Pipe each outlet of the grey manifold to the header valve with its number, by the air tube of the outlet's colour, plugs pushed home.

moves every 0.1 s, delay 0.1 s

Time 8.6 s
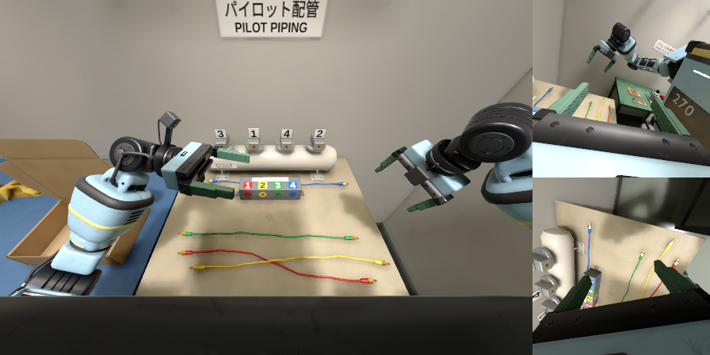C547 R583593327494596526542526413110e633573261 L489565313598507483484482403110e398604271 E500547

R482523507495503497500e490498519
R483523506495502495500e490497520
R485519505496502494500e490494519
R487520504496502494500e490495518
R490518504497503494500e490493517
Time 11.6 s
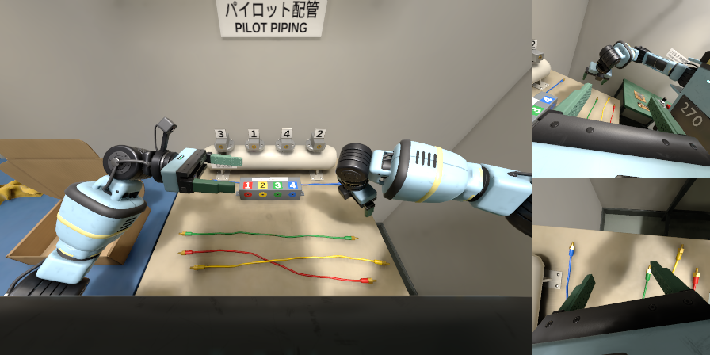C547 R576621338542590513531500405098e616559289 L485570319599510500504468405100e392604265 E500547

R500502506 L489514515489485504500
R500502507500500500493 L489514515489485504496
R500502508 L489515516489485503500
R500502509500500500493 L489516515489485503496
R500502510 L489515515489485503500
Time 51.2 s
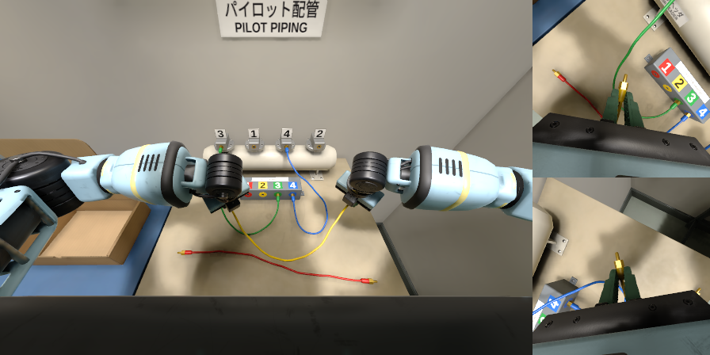C547 R570621340523593530570506428012e621553285 L473615331484592535586496551012e406558302 E500547

R487491526501481501500 L532499506501516499500
R487492525501482501500 L532500505501516499500
R486491525501482501500 L531502506501516499500e518497506
R486491525501482501500 L530506506501516499500
R486491525501481501500 L526517506501515499500
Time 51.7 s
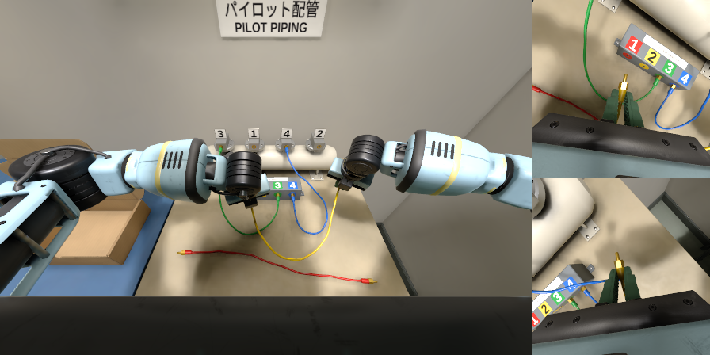C547 R563616354510592537590508456012e618551288 L490616335497592539597494523012e416558306 E500547

R487492525502481501500 L521530507501513499500
R487491525502482501500 L513540507501510499500
R487491525501482501500 L505543507500507500500
R488492527501483501500 L500544506500505500500
R489494529501486501500e484496511 L500540507501503499500e504517495
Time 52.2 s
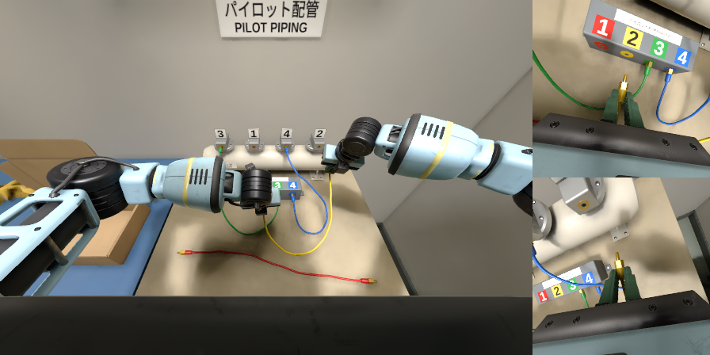C547 R557611367495592540599510489012e612550293 L497634338505592539600494503012e420568304 E500547

R493496528500491500500 L500529512501502499500
R497497525 L500515516
R500501516 L500507512499501500500
R501500508 L500502506
hold
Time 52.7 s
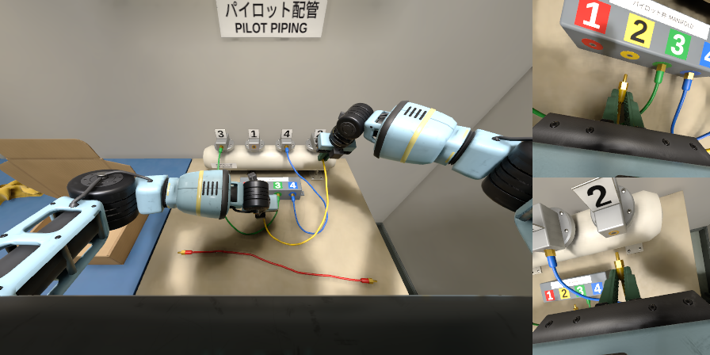C547 R554610380491592539600510500012e605550297 L498645344507592539600493500012e422572304 E500547

R500500500 L500500501
hold
L500500500
hold
hold
hold
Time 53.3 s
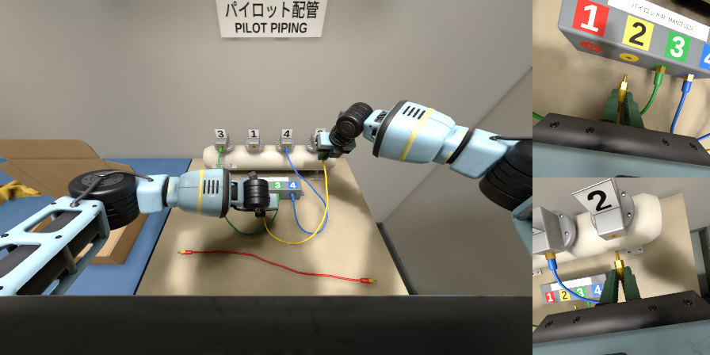C547 R554610380491591539599510500012e605550298 L497645345507592539600493500012e422572304 E500547

R500499507 L499499507
R501499513499501500500 L499498514499500500500
R500500514 L499498514
R500500511 L500499511
R500500509 L500499508
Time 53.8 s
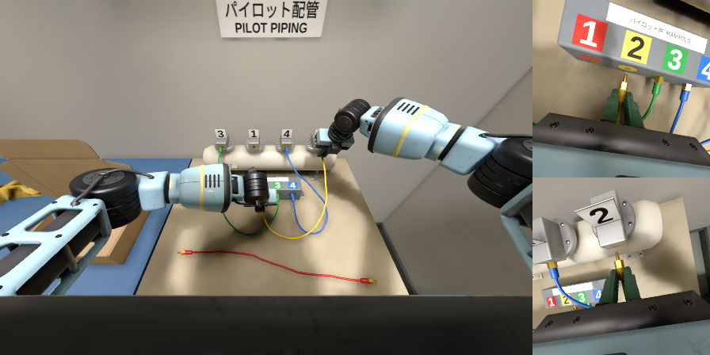C547 R555610385491592538599510499012e601551300 L497645350507592538600493500012e424571304 E500547

R500499509 L501499508
R500500510501501500500 L500499510
R500500512 L500499512501501500500
R500500515502500500500 L500499516502501500500
R500500519 L500499520503500500500
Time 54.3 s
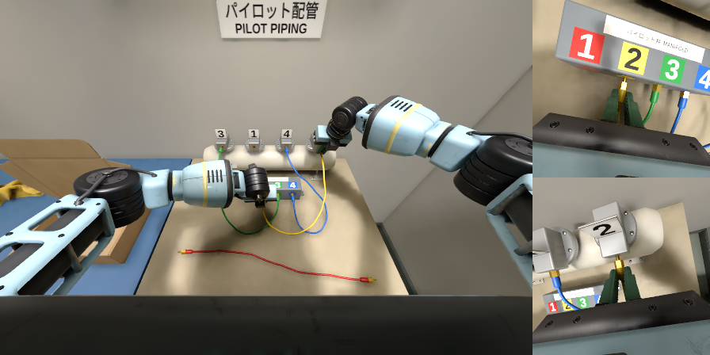C547 R555610390492592538600510499012e597552303 L497645355506592538600493500012e426571306 E500547

R500500522503500501500 L500499522
R500500525505500501500 L500499526504500499500
R500501524 L500499525505500499500
R500500520 L500499521505500499500
R500501514504500500500 L500499514504500499500
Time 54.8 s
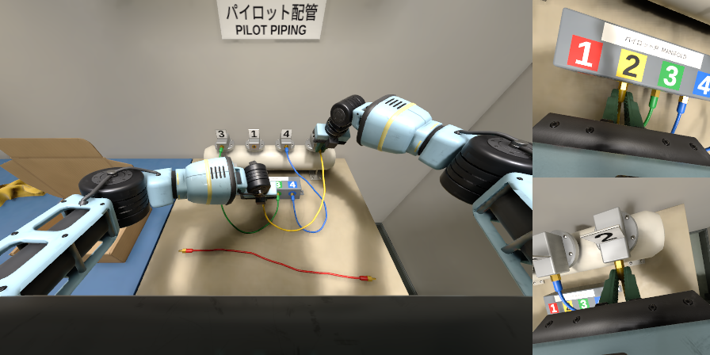C547 R555610393491592537599510499012e593553306 L497645358506593537600494500012e427571307 E500547

R500501506503500500500 L500500507503500499500
R500501502502500501500 L500500502502500499500
R500501499 L500500499
R500501499
R500501499501500500500
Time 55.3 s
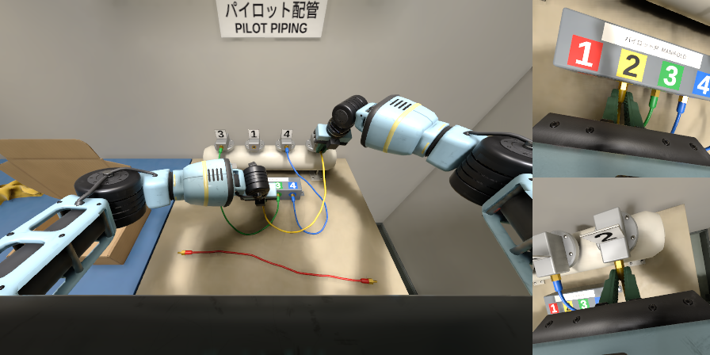C547 R555610390491592538599511499012e597552302 L497645355507592538600493499012e425571304 E500547

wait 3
L500499499
R500500498 L500499498
hold
hold
R500500498499500500517 L500499498499500500517
hold
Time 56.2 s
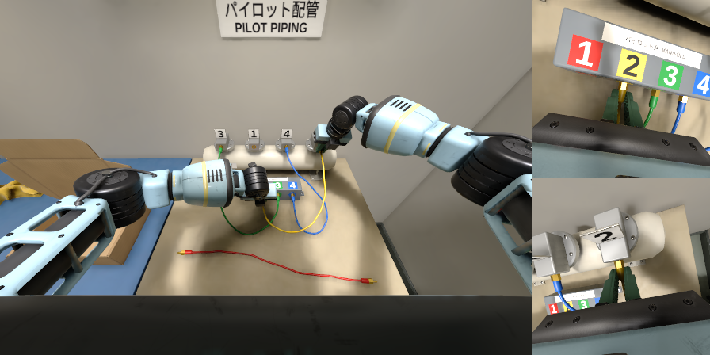C547 R555610390491592539599511499012e597552301 L497645355507592539600493499012e425571304 E500547

hold
L500500500
R501494498e504493499 L500494498
R502485493 L499484493e494488503
R502478482 L498471486
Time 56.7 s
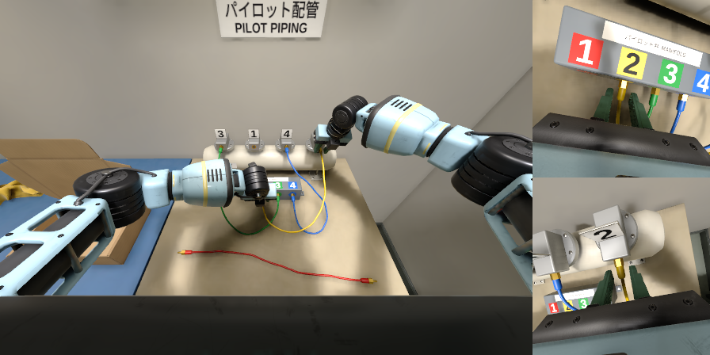C547 R555608389491592538599511499029e599549301 L497643353507592538600493500029e424569305 E500547

R501478468 L499462479
R501487458500503499500 L500458473
R503496455500508499500 L501455471500499501500
R504505458499513500500 L496460471500495501500
R506511466498516500500 L489469472499489501500
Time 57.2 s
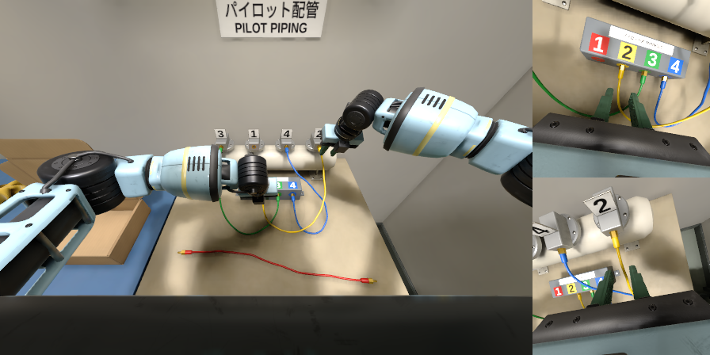C547 R556601370495592540599510491029e613546293 L497621341506592539600493501029e417559306 E500547

R507513471498518499500e509500494 L483482478499485501500e492490500
R508513473499519499500e507499495 L479496486499482501500e493496499
R507512473499518499503 L478505491499481501503
R507511472499518499500 L478507493499480501500
R508512472498519499500 L478507493499480501500
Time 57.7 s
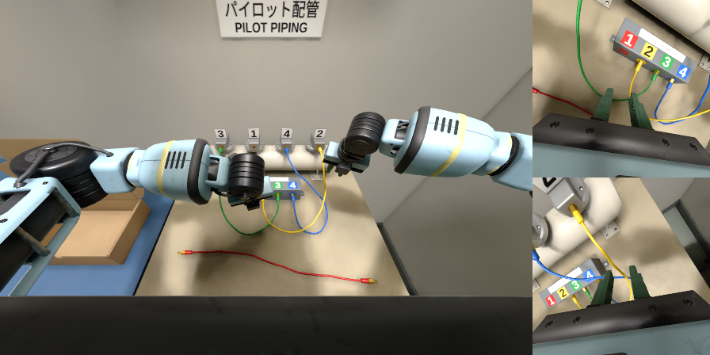C547 R559607354508592537591508459032e617547289 L487616332493592538595494531032e413558305 E500547

R508513472498519499500 L478507493499481501500
R507513472499518499500 L478507492499481501500
R507512472499518499500 L478507492499481501500
R507512472499518499500 L478506492500481501500
R507512472499518499500 L478507492500481501500
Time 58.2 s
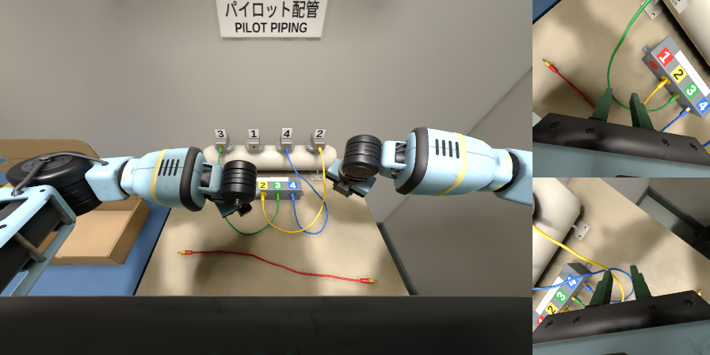C547 R563614339521593530572506431032e619550288 L475620328479593532578496562032e409562303 E500547

R506512471498519499503 L478507492499481501500
R506512471498519499500 L478507492499481501500
R506512472499518499500e501505498 L478507492499481501503e490504495
R507512471499518499500 L479507492499481501500e490503495
R507512470499518499500 L479507491499481501500
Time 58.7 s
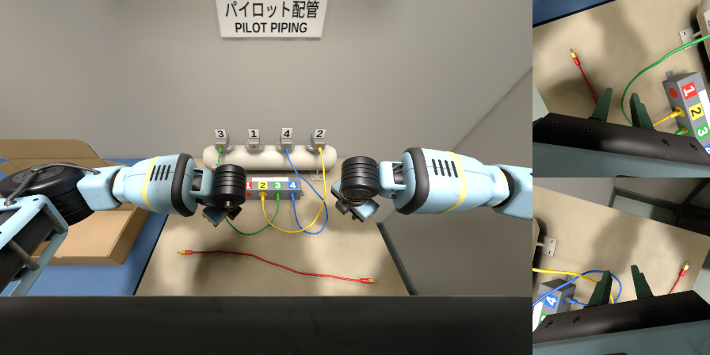C547 R566621324531593519544504410035e620554286 L463623323468592521551498586035e404565300 E500547

R507515467498519499500 L479508490499481501500
R506517464498519499500 L478509489500481501500
R506519459499518499500 L477513486500481501500
R507521456499517499500 L475518481499481501500
R507523455499515500500 L474522477499481500500
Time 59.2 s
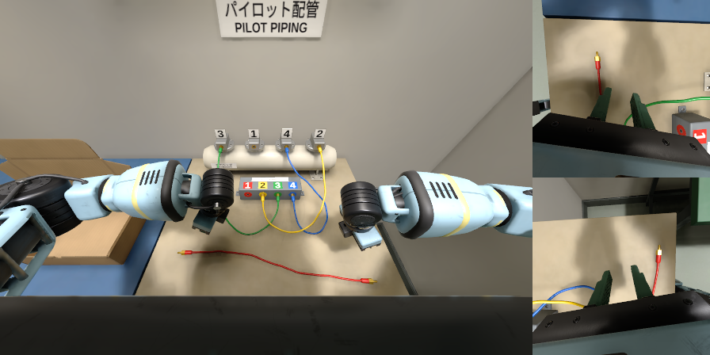C547 R570630304537593506512501401035e622562282 L451629317462592508518499598035e396570294 E500547

R506521460499512500500 L476523477499484500500
R504517468499509500500e504510492 L480522479500487501500
R502511479499507499500e501505496 L486516485500491501500
R501506489e500503498 L492509492e494508491
R500502496500501500500 L498502498500498500500e498507495
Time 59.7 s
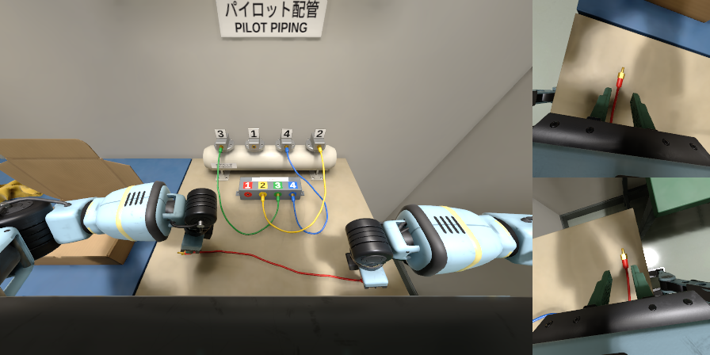C547 R572639287538592497493500400035e624567278 L440639307460592498494500600035e389575287 E500547

hold
L500499500500500500500
L500500500
hold
hold
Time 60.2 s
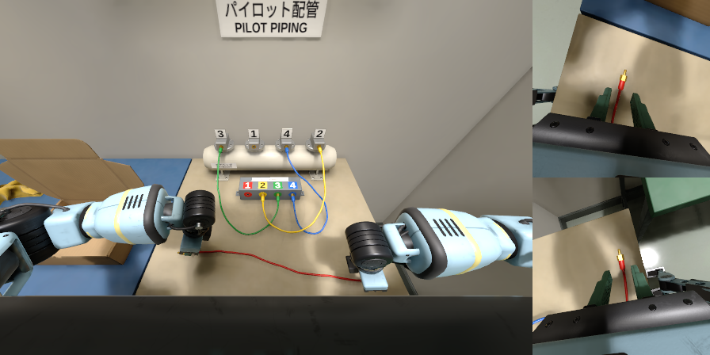C547 R572639286538592497493500400035e624567278 L440640306460592497493500600035e389577287 E500547

hold
hold
L500500501
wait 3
R501509500 L497508500500502500500
R502518499500501500500 L494516500500503500500
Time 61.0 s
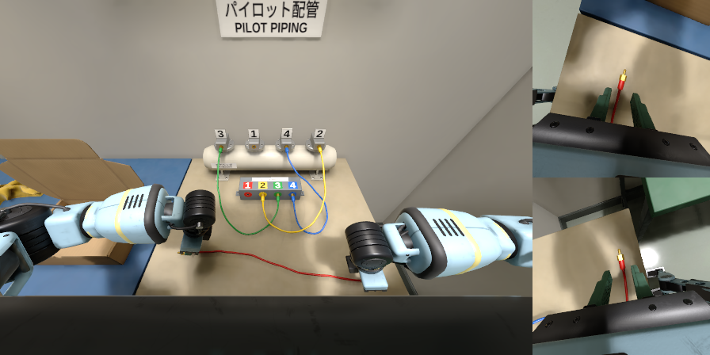C547 R572640287538592497493500400035e624568278 L440641307460592498494500600035e389577286 E500547

R503522499 L492521500500504500500
R505522499 L492521501500503500500
R505520499 L493519500500502500500
R505515500 L494515500
R503509500 L496509500
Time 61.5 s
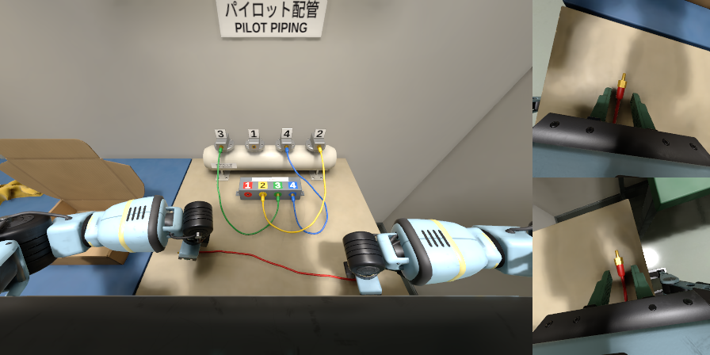C547 R574651286538592497492500400035e624572276 L436651307460592499499500600035e387580283 E500547

hold
L500501500
R500500500500500500465 L500501500500500500465
hold
hold
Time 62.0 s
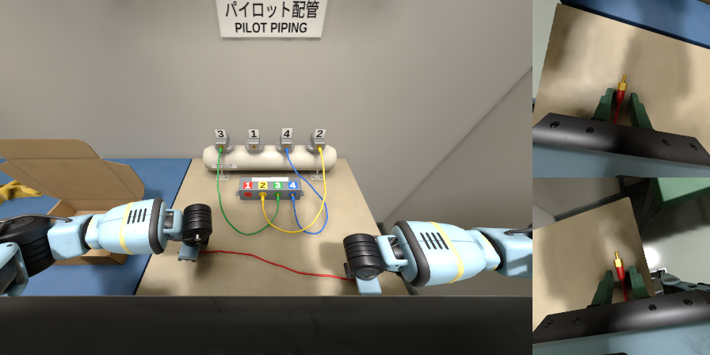C547 R575652286538592497492500400013e624573276 L435652307460592499499500600015e387580283 E500547

hold
hold
hold
R498488501 L502491500
R496476505500498500500 L503481501500501500500
R492467515500493500500 L506473505500505500500
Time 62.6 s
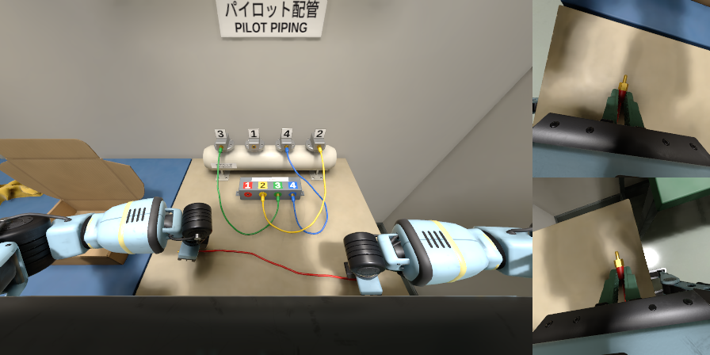C547 R574647287538592497493500400012e624571276 L436648307460592500499500600012e387579284 E500547

R489463526500487500500e495479515 L508470510500509499500
R487463533501483501500e492477517 L510467515501512499500
R486466535501482501500 L510468516501514499500e504481512
R487472535501481500500 L508473516501515500500
R489476536501481500500 L505478515501515500500
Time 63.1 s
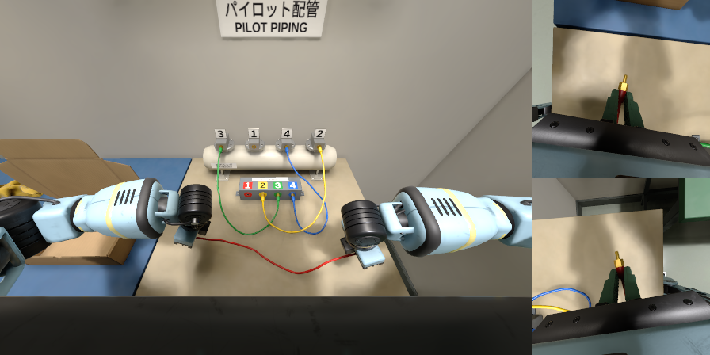C547 R567628303536593510523501403012e621560284 L441632314462592510521498598012e387570288 E500547

R490480535501481501500 L501484514501515499500
R489482535501481501500 L498487514501515499500
R489482534501481501500 L497489514501515499500
R487482533501481501500 L497490514501515499500
R482484530501481500500 L497490514501515499500
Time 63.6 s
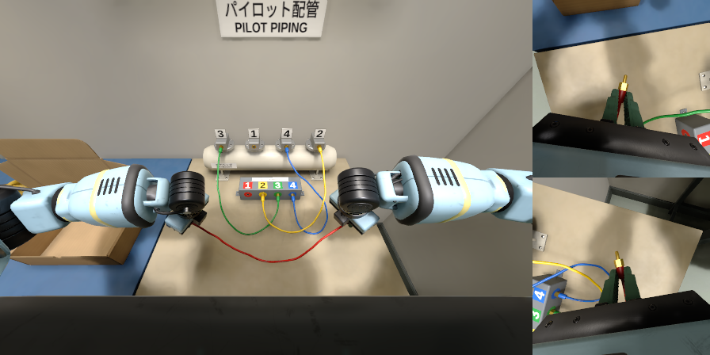C547 R562618322529593522555503417012e618553288 L440625322468592521548497588012e384565288 E500547

R474486527501481500500 L496489514501515499500
R462490520501482501500e476492518 L497489513501515499500
R453494514501482501500e469494521 L497490513501514499500
R448498509501483501500e464498522 L497490513501514499500
R446500505500485501500 L497490513501515500500
